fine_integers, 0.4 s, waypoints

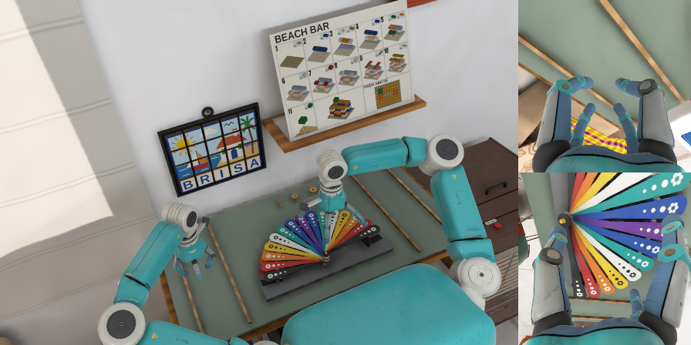R 412 -65 118, 0 0 -100, 78 -62 0, 126, tips 0 -71 124, 89 0 114, 0 71 123, -92 0 111. L 449 336 85, 0 0 -100, -3 -100 0, 45, tips 0 29 123, 30 0 123, 0 -29 123, -29 0 123. Base. Camera -361 352 1061, 73 -21 -64, -36 -93 -11
41212,-6533,11762,-28278,-13678,-10,12610,0,-7148,12376,8892,0,11364,0,7093,12345,-9230,0,11132,44899,33557,8496,-31406,465,1,4493,0,2890,12317,2972,0,12337,0,-2943,12313,-2899,0,12300,0,0,0

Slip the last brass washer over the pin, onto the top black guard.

42174,-6784,11989,-28024,-13629,-553,10807,0,-5916,12332,9613,0,10825,0,6007,12310,-9665,0,10888,44898,33560,8494,-31407,466,1,4505,0,2898,12316,2960,0,12343,0,-2864,12321,-2887,0,12305,0,0,1
